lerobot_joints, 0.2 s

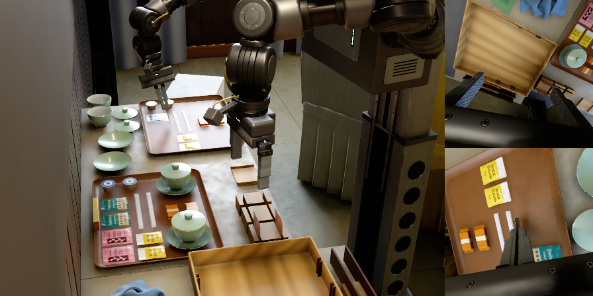R joints 76 60 -101 74 -67 23 28, 460 -471 85, -12 38 -92, 96 -20 -21, 2. L joints 124 38 -131 88 -73 27 134, 564 386 345, 0 0 -100, 0 -100 0, 110. Torso joints 806. Base. Camera 1005 1289 949, -34 -80 -49, -92 39 0
{"right_j1.pos": 75.5, "right_j2.pos": 60.3, "right_j3.pos": -101.2, "right_j4.pos": 74.4, "right_j5.pos": -66.6, "right_j6.pos": 22.7, "right_j7.pos": 28.1, "right_grip.pos": 2, "left_j1.pos": 124.1, "left_j2.pos": 38.2, "left_j3.pos": -130.6, "left_j4.pos": 88.1, "left_j5.pos": -73.0, "left_j6.pos": 26.7, "left_j7.pos": 134.4, "left_grip.pos": 100, "t1.pos": 805.9, "forward.pos": 0.0, "left.pos": 0.0, "turn_left.pos": 0.0}

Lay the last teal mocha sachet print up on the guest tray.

{"right_j1.pos": 74.4, "right_j2.pos": 59.7, "right_j3.pos": -101.3, "right_j4.pos": 73.2, "right_j5.pos": -65.5, "right_j6.pos": 22.9, "right_j7.pos": 27.6, "right_grip.pos": 26, "left_j1.pos": 124.1, "left_j2.pos": 38.2, "left_j3.pos": -130.6, "left_j4.pos": 88.2, "left_j5.pos": -73.0, "left_j6.pos": 26.7, "left_j7.pos": 134.5, "left_grip.pos": 100, "t1.pos": 806.0, "forward.pos": 0.0, "left.pos": 0.0, "turn_left.pos": 0.0}
